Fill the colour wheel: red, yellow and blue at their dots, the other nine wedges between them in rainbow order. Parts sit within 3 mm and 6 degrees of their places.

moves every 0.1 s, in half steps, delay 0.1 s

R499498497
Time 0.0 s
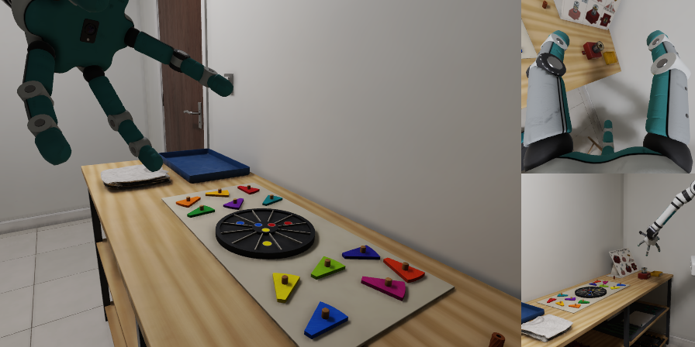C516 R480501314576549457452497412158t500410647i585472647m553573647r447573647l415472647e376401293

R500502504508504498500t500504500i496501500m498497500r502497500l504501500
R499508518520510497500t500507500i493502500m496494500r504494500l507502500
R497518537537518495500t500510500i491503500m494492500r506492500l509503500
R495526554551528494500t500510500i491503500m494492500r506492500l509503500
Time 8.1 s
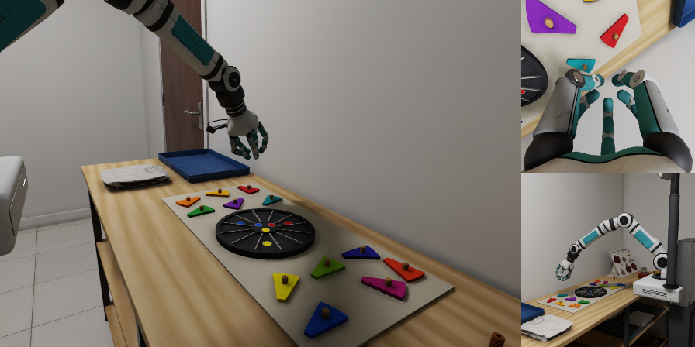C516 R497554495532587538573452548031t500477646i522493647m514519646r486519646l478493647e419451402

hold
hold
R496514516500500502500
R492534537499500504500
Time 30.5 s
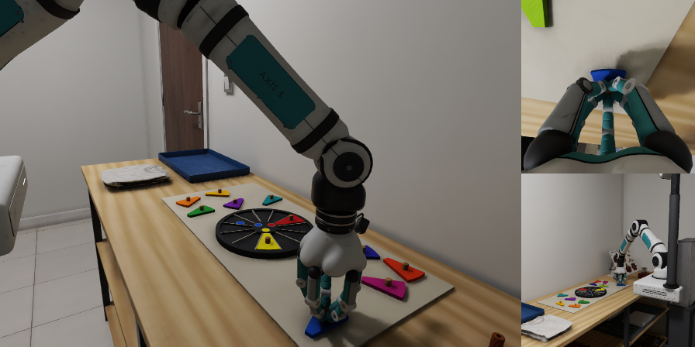C516 R531589356500600500488500401007t500489647i511496647m507510647r493509647l489497647e451463355

R492452508499494494500i489503494m494492494r507490493l511503494
R482442527500482482500t500507496m495492495r507490494l510503494
R471446549501468469500i490503494m495493495r507491494
R460454569500456465500
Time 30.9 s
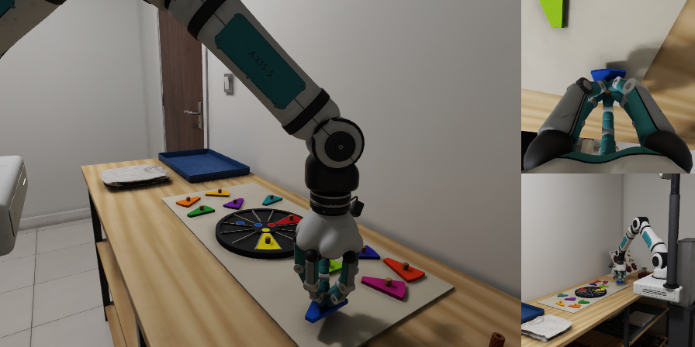C516 R529581359506600500494501400007t500488647i512496647m507510647r493509647l489497647e445455356

R451464581498450465500t500507497i490503495l509503495
R446474594495446468500r506491494
R444480602494442472500
R443486606494442480500
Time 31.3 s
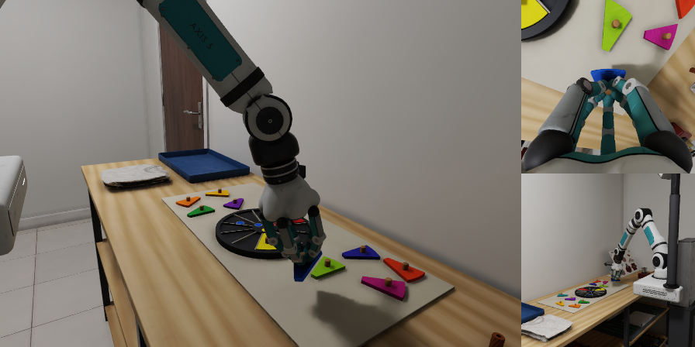C516 R520573377531595505530495405008t500488647i512496647m507510647r493509648l489497647e429442362

R441490606492442488500l509502495
R441494608491442494500
R442496610492442498500
R444498610489442502500
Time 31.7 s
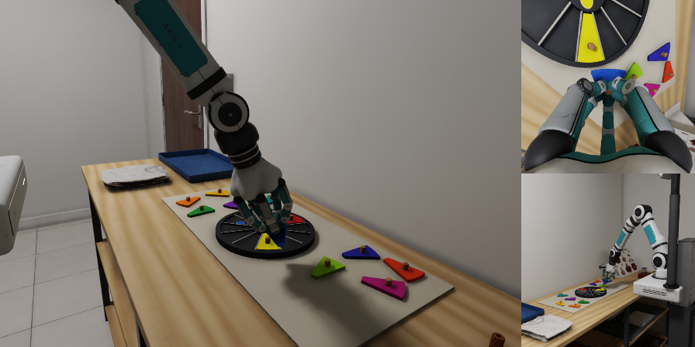C516 R508571400537592514567485427008t500488647i512496647m507510647r493509648l489497647e421438369

R445502608486442507500
R448508605484440515500
R451510600481440520500
R457516589478442524500
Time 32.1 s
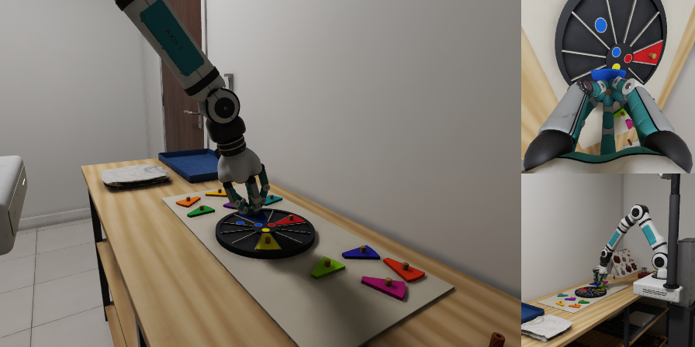C516 R497572424525595518592483464008t500488647i512496647m507510647r493509648l489497647e420439377

R462520578478446526500
R472526559480456524500t500507496m495494496r506492495
R481528541483466521500
R489530520491478514500
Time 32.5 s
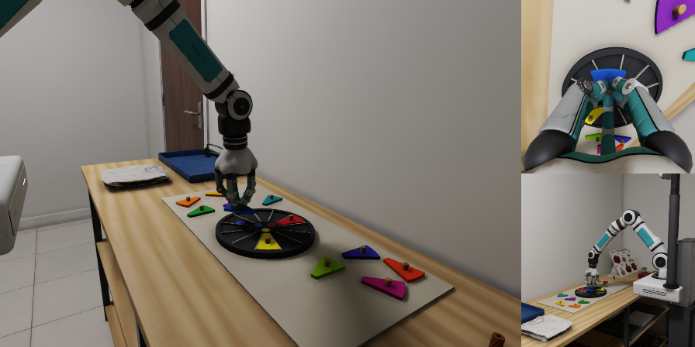C516 R488577442502600508600497505008t500488647i512496647m507510647r493509648l489497647e425448390

R494528507496490507500
R498516500
R500504498
R500498498
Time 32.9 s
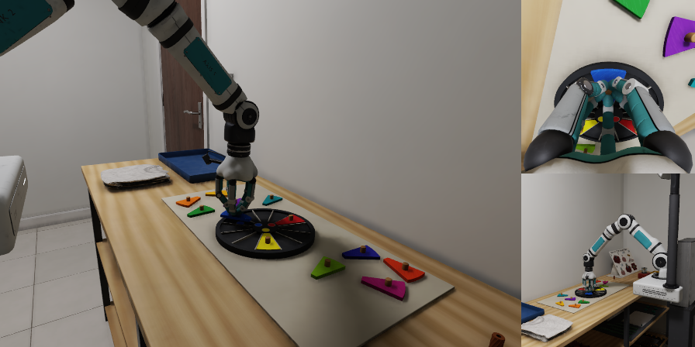C516 R486583445494600502599505515008t500488647i512496647m507510647r493509648l489497647e429454395

hold
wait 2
R501498496
R501498494
hold
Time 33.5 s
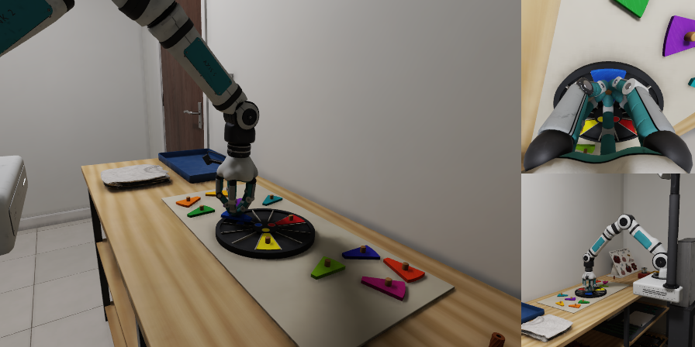C516 R487583445495600503599505515008t500488647i512496647m507510647r493509648l489497647e430454395

hold
hold
R500508498502500502500
R500514498503500505500l508503496
R508512494502500502500
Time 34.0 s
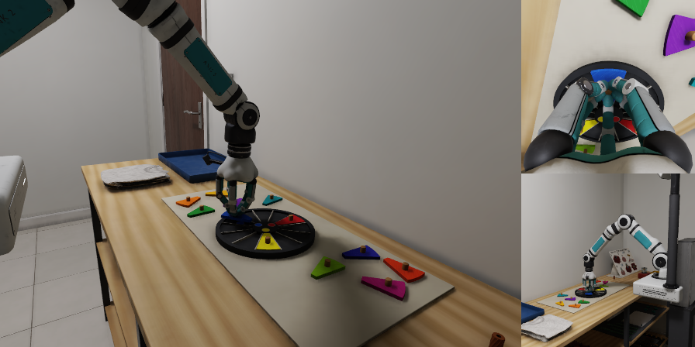C516 R487584444494600503599505515008t500488647i512496647m507510647r493509648l489497647e430454395

R512506490500498498500
R506504493496500491500
R496506499493500486500
R494504501494500488500
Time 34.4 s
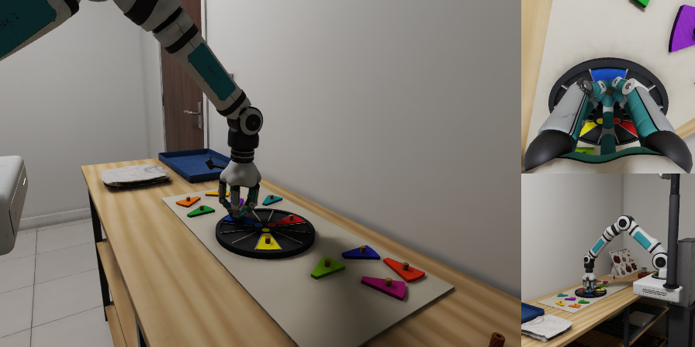C516 R488586444495600502599504515008t500488647i512496647m507510647r493509648l489497647e431455395

hold
R500498498
hold
Rt500505497i492503496m497495497r504493496l506502497
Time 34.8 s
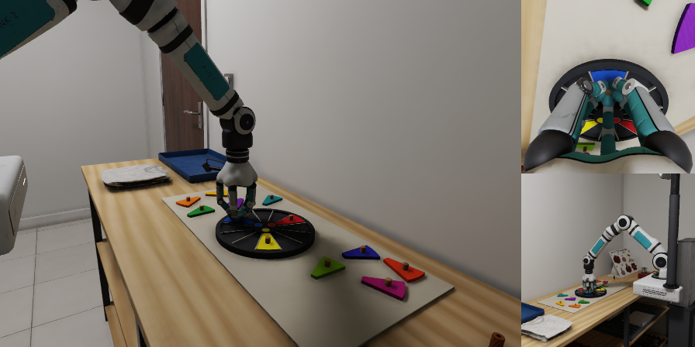C516 R488587444500600500599500515008t500488647i512496647m507510647r493510648l489497647e430455396

R498500498t500502499i497501499m499498499r502498499l502501499
Rt500499500i501500500m500501500r500501500l499500500
hold
Rt500499500m500501500r500501500l499500500
Rt500499500i501499500m501501500r499501500
Rt500497500i503499500m502502500r498503500l497499500
Rt500495499i506498499m503504499r495506499l494498499
R498494498t500500499i502499499m500500499r498503499l498499499
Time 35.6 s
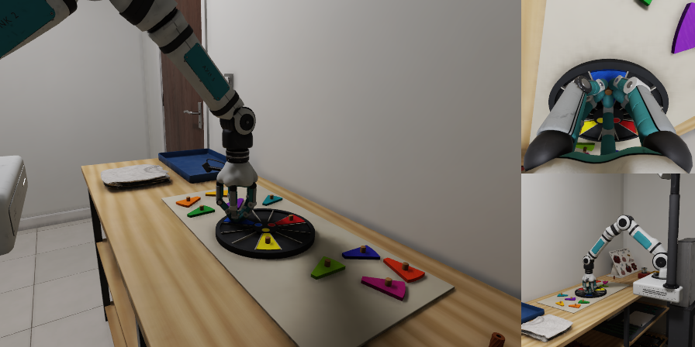C516 R488587444500600500599500515014t500485647i514496647m509513647r492512648l486496648e430455396

R498476500502500498500t500498500i503499500m502502500r497504500l497499500
R497456503506498493500t500495500i504499500m503504500r497504500l495498500
R491452514514496485500t500492500i506498500m505506500r496505500l493497500
R486456526519494478500m503504500l495498500
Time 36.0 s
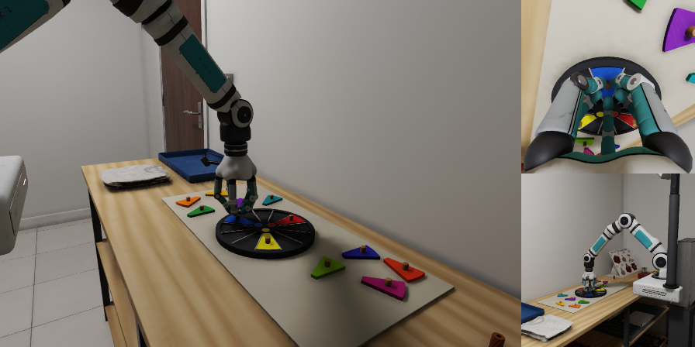C516 R488581445504600503599495516024t500480647i519494647m512516646r488517647l481494647e427452394

R484466535524492475500r499502500
R481474547527490473500
R476478562527488473500
R470480577524486477500
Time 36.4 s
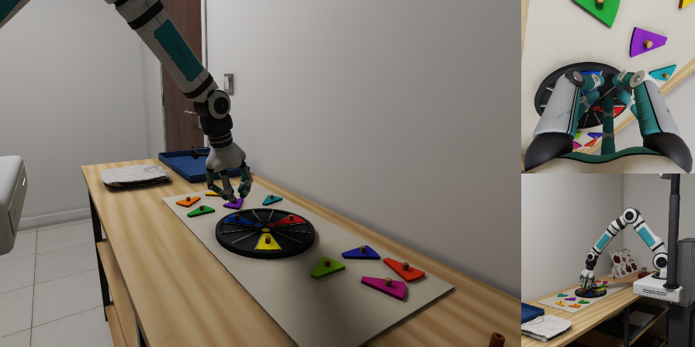C516 R484575455522595521594473519031t500476647i523493647m514519646r486520647l478493647e419444391

R464484594518482486500
R462490606510482494500
R463498611500482502500
R465504609490482508500
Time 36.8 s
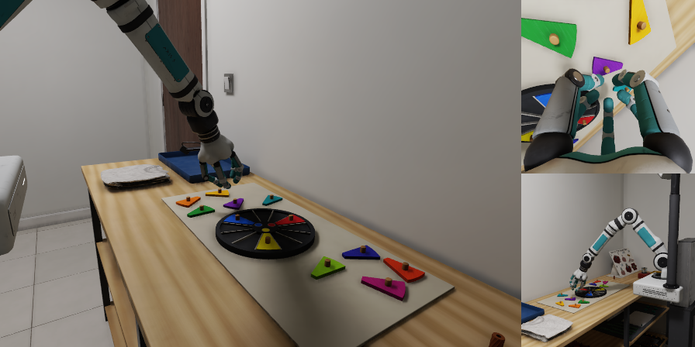C516 R477572477527590533589463528031t500476647i523493647m514519646r486520647l478493647e414445396

R469508593478482516500
R475510576471484518500
R482514562471488520500
R485520548471490520500
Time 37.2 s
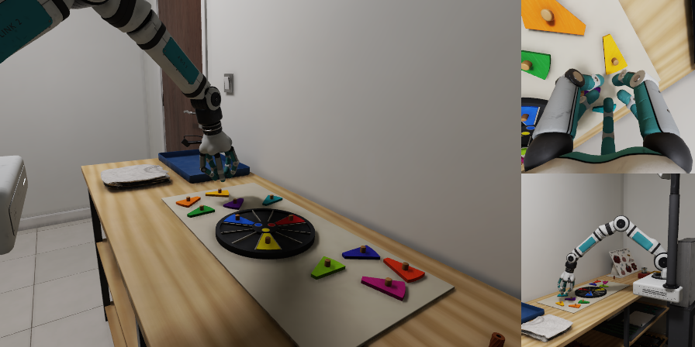C516 R471575497513597519588479544031t500476647i523493647m514519646r486520647l478493647e416456410

R489524532474492517500
R493526521479494512500
R496526509488498508500
R497524503495500505500
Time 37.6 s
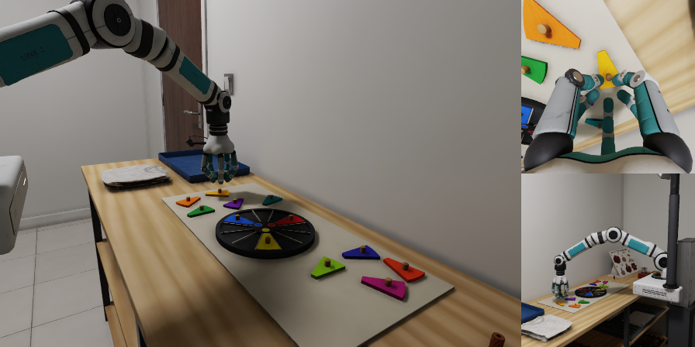C516 R469581503501600502586498550031t500476647i523493647m514519646r486520647l478493647e420473422

R498514498498500502500
hold
hold
R500500498i499500500r500499500l501500500
R500512498t500504500i496501500m498497500r502496500l504501500
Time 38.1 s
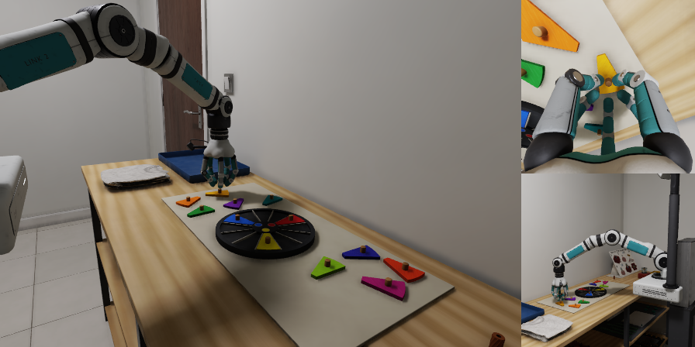C516 R469583503500600500586500550031t500476647i523493647m514519646r486520647l478493647e421478424

R500524498t500505500i495502500m497496500r503495500l505502500
R500524498t500505500i495502500r503495500l506502500
R498520498t500505500i494502500m497496500r504495500l506502500
R498510498t500505500i494502499m497496500r504495499l506502499
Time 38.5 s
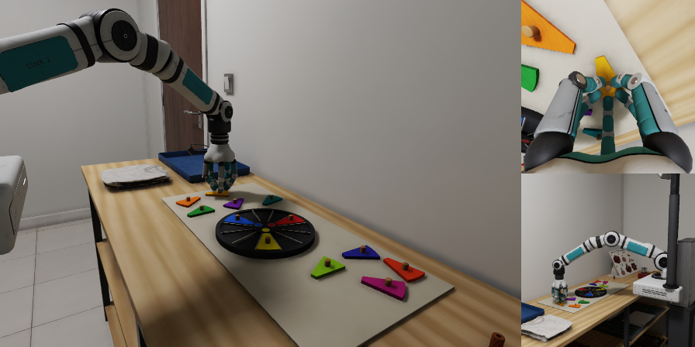C516 R469588503500600500587500550023t500481647i518494647m512516646r489515647l482494647e422480425

Rt500505500i494502499m497496500r504495499l506502499
Rt500505500i494502500m497496500r504495500l506502500
Rt500505500m497496500r503496500
Rt500500499i500500499m497496500r500500499l500500499
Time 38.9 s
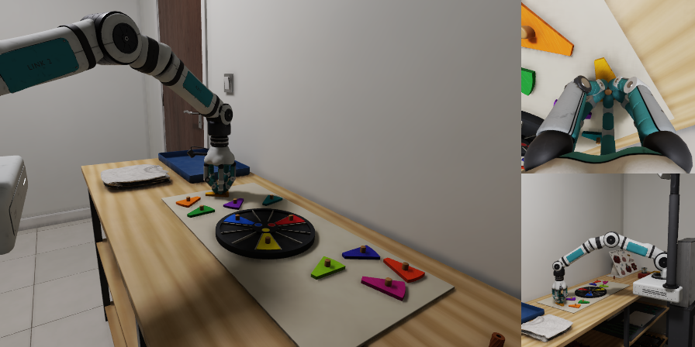C516 R469589504500600500587500550011t500486647i513496647m508512647r493510647l488496647e422481425

Rt500500499
Rt500505497i492502496m497496496r505493496l508502496
Rt500509496i487504494m494493494r507489494l513504494
Ri488504495r507490495
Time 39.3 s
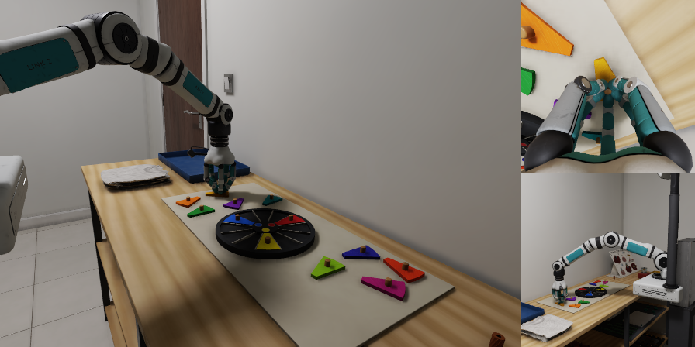C516 R469589504500600500587500550009t500487647i512496647m507510647r493510647l488496647e422481425

hold
R499494496t500507497m495493495
R501476494502500498500i490502494l510503494
R504454491507502497500t500506497i490502495l510503495
